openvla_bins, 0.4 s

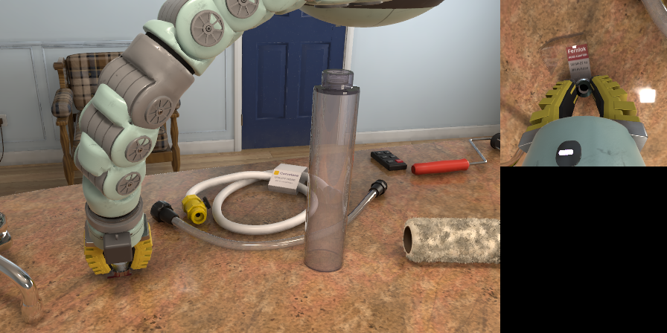R -183 130 681, -13 71 70, 96 -8 26, 20. Camera 403, 1 -93 -38

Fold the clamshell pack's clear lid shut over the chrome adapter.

127 125 128 128 128 128 44
